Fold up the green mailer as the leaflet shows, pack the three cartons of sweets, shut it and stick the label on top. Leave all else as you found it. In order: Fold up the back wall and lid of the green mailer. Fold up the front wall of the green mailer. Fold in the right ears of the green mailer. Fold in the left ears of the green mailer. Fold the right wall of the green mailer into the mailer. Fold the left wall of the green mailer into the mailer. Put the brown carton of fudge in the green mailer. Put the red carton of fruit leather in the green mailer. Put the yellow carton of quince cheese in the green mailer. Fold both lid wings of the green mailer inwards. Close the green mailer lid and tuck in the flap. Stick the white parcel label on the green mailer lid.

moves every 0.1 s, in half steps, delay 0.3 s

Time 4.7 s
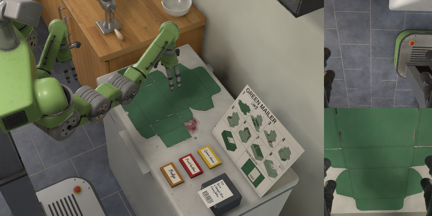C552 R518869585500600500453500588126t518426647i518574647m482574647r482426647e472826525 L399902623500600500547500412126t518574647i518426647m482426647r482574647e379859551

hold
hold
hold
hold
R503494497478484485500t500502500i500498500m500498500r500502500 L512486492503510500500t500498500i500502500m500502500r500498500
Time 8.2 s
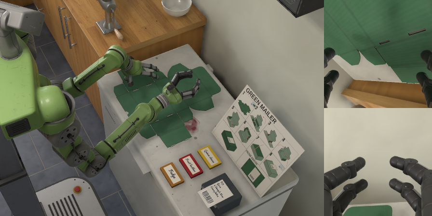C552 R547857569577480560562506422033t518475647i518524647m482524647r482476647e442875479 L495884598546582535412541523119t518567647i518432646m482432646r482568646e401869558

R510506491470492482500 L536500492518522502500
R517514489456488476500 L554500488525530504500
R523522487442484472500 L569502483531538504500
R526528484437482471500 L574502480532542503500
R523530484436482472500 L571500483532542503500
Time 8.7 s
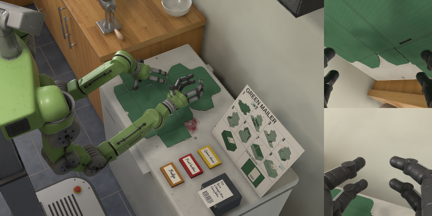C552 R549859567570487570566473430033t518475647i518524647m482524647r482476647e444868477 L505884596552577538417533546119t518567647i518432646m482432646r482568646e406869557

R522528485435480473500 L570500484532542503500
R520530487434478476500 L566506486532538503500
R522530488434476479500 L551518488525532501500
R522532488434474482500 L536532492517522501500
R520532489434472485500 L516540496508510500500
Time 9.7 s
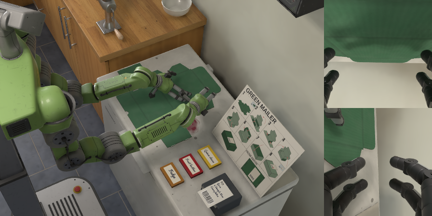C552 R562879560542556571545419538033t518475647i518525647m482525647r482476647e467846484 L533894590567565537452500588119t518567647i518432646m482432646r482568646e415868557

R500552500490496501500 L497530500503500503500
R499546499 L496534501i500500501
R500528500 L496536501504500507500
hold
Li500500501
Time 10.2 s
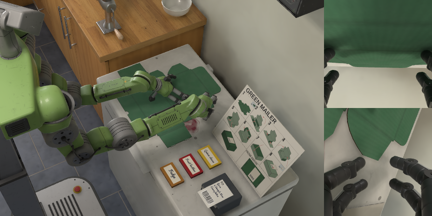C552 R563892559534573559537432563033t518475647i518525647m482525647r482476647e473842488 L533897590569563537453500588119t518568646i518432646m482432646r482568646e415869556

hold
L496534501507500507500t502499501
hold
R504502502
hold
hold
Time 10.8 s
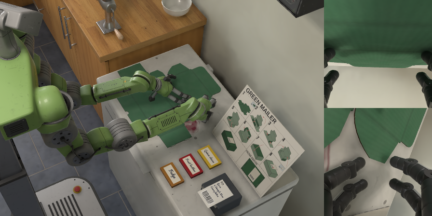C552 R563894559535573559538432563033t518475647i518525647m482525647r482476647e473843488 L533897590569563537453500588120t518568647i518432646m482432646r482568646e415869557

hold
R503512506 L496540501
R502522511 L496542501t502498500
R502524514499502499500 L496546501
R504520516 L496550501
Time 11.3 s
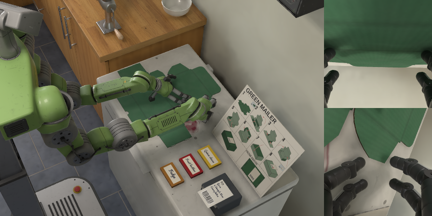C552 R564895560535573559538432563033t518475647i518525647m482525647r482476647e474843489 L533897590569563537453500588119t518568647i518433647m482432646r482568646e415869556

R502514520
R503510524
R506510527
R507510526t500498501r500498500
R506512524r500499500 Lt503496501
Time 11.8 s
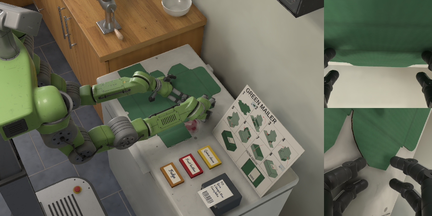C552 R564898563536573558537432563031t518477646i518525647m482525647r482477646e475843491 L533897590569562537453501588120t518568646i518433647m482432646r482568646e415869557

R505512520 Li500497500
R505502517 Lt502494502
R504490519t501502501
R501480518t502505500 Lt502494502i500496499
R499472520t502508499 Lt502494502
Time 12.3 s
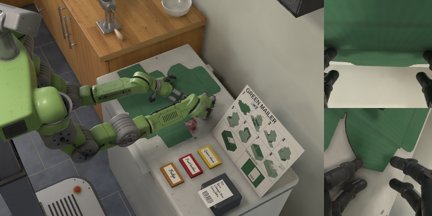C552 R564897565535574557537433564036t518473647i518525647m482525647r482475647e476841493 L533897589569562537453501588120t519570646i518434647m482432646r482568646e415869556

R495470524t502511498 Lt502493502
R492474529t502513498 L496550501i500496499
R492480535t502515497 Li500496500
R493490534t502514497 Li500495500
R501504510t502513498 Lt502492502
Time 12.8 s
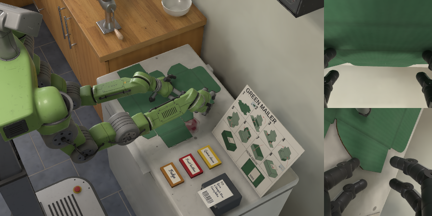C552 R563889568536574557537433565040t518469648i518525647m482525647r482475647e475839494 L533897590569562537452500588120t519569646i518434647m482432646r482568646e415869556

R515514481 L496546501
R520524465 L496528501i500496499
R516534461t499496501 L493506498
R508540473t498492501 L480486494i500498499
R499536487 L464474487t501497501i500500499
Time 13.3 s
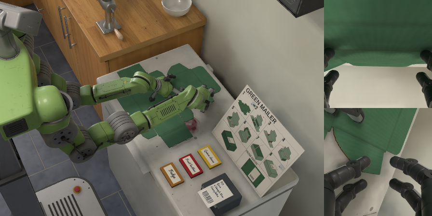C552 R563888568535574558537432564025t520484645i518525647m482525647r482475647e475839494 L533897590568562538451500587119t519566647i518431647m482432646r482568646e415869556

R492520494500500500500 L437474482500502500500t499503499i500502500
Rt500498500 L410490477t498505498i500503500
R494498500 L403500475499500499500
L405502476499500499500t499503499
L408506476499500499500
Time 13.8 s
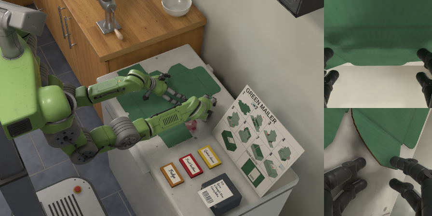C552 R564897563535574558538432563033t518476646i518525647m482525647r482475647e474843490 L521894587567565537453498588118t519565647i518431646m482432646r482568646e404873554

L413508477497500500500
L431516482
L455524487499500499500
L478532493
L492534497
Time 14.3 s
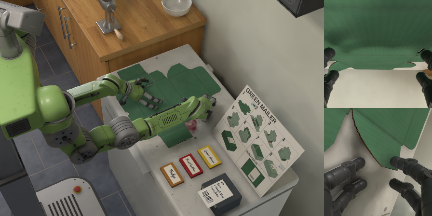C552 R564897563535574558538432563033t518475646i518525647m482525647r482475647e474843490 L498896580567565536453500588119t518567646i518432646m482432646r482568646e381876552

L494534500t501500501i500500501
Lt502499501
hold
hold
R505502514500498500500 Lt503498501
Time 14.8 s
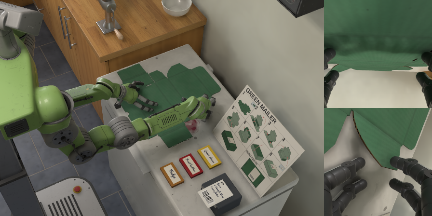C552 R564897563535574558538432563033t518475646i518525647m482525647r482475647e474842491 L495897579569563536453502588119t516568646i518433647m482432646r482568646e377876551

R507506526500494497500 L496534501t504498501i500499500
R507504529502484490500
R506502527501476483500 Lt505498501
R505500526501472477500 Li500498500
R503498524501468477500
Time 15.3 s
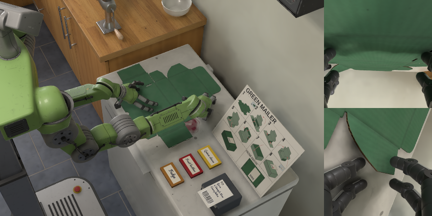C552 R565897567534572560532431565032t518476646i518525647m482525647r482475647e477842493 L495897579569563536453502588119t516568646i518433647m482432646r482568646e377876551

R502498520501468477500t500498501 Lt506497501
R501498516502468476500
R497498511501468475500 Lt506497501
R494500505501470475500t500498501 Lt506497501
R493500504501470477500
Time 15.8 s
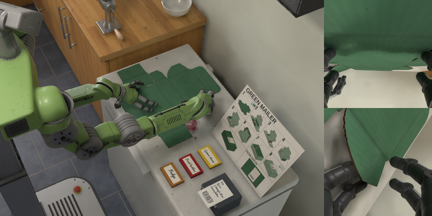C552 R565896573530565570497427568032t519476646i518525647m482525647r482475647e480843493 L495897580569563536453501588119t517568647i518433647m482432646r482568646e378876551

R494500503501470480500
R497500503501480486500 Lt506497500
Rr500501500 Li500497499
Lt506496500
Lt506496501
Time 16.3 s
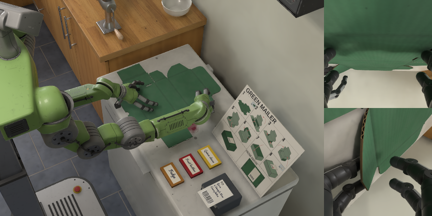C552 R563895574523559577465431563033t518476647i518525647m482525647r482475647e481845492 L495897580569562536454500589119t518568647i518433647m482432646r482568646e378876551

Rt500498501r500502500
hold
hold
R500502503t500497500 Li500497500
hold
Lt506496501
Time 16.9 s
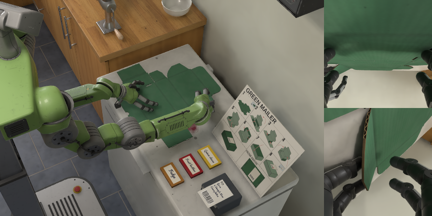C552 R563895574523559578465431563033t518476647i518525647m482525647r482475647e481845492 L495897580569562536454500589119t519568646i518433646m482432646r482568646e378876551

Rr500502499
hold
Rt500504500i500495500m500495500r500501500
R501504501t500505500 Lt505496501
Rt500505500i500495500m500495500
R503502500t500505500i500495500m500495500
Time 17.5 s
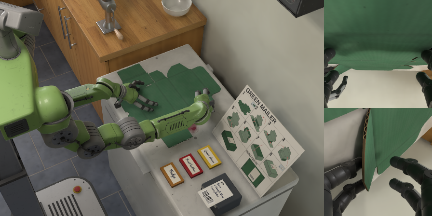C552 R563895574523559578465431563034t518475647i518525647m482525647r482476646e481845492 L495897580569562536454500589119t519568646i518433647m482432646r482568646e378876551

Rt500505500i500495500m500495500
R501502499t500505500i500495500m500495500
Rt500500499i500495500m500495500
R503502500t500499500i500495500m500495500 Lt505495501
R503502500i500495500m500495500
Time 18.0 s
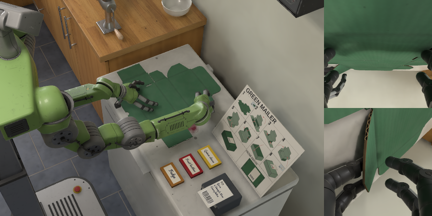C552 R563896574523559577465431563019t518482647i518517647m482517647r482476647e481845492 L495897580569562536454500589119t519568646i518432647m482432646r482568646e378876551

Ri500495500m500495500
R501502499i500495500m500495500
Ri500495500m500495500
R497494497505500493500t500505498i500494497m500494497r500507498
R490476495511500479500t500515494i500482490m500482490r500521493
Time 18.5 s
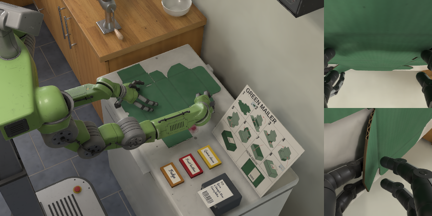C552 R563896573523559578465431563012t518482647i518510647m482509647r482476647e481845492 L495897580569562536454500589119t519567646i518432647m482432646r482568646e378876551

R485464492517500471500t500523489i500472482m500472482r500533485
R481460491520500465500t500522489i500472481m500474482r500530485
R481462488520500465500m500477484r500526486
R478462488520500465500m500478485r500526487 Lt504496501i500498499
R475464485520500465500 Lt504496501
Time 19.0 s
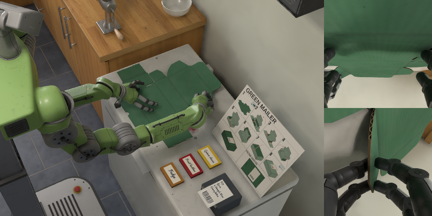C552 R561890572532547582454432557000t518488645i518501644m482499642r482486644e471854487 L495897580569563536454500589119t519567646i518432647m482432646r482568646e378876551

R472466485520500465500 Lt504496502
R471470483520498468500
R470472482520498468500 Lt505496502i500498500
R467476482518500467500
R465480483520500465500 Lt505496501
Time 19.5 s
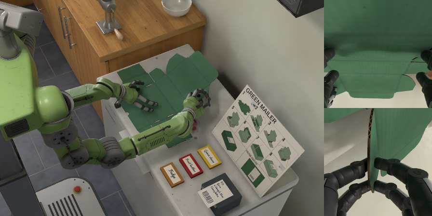C552 R555879569543520588433442546000t518488645i518501643m482499642r482486644e458865480 L495897580569563536454500589119t518568647i518432646m482432646r482568646e378876551

R464484482518498467500
R464486482517498468500 Li500498500
R474490486514498476500 Lt505496500
R489496494
R499500499503498497500
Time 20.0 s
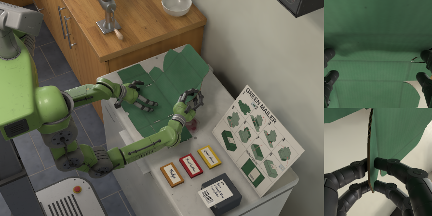C552 R546872563545490589417458537000t518488645i518501643m482499642r482486644e448873475 L495897580569563536454500589119t518567647i518432646m482432646r482568646e378876551

hold
R501502501
Li500499501
R508508506494500508500t500511495i500486492m500488493r500513495
R522518512488500522500t500501500i500499500m500499500r500501500
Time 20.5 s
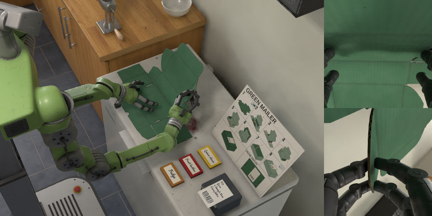C552 R543870562543482588414463535000t518488645i518501643m482499642r482486644e447873474 L495897580569563536454500589119t518567647i518432646m482432646r482568646e378876551

R529526517483500532500t500499500i500501500m500501500r500499500
R535532517479500536500t500499500i500501500m500501500r500499500
R535534517477500537500t500499499i500502499m500502499r500499499
R536530516480502537500t500498499i500502499r500499499
R536528518480502537500t500490500i500515501m500515502r500490500 Li500499499
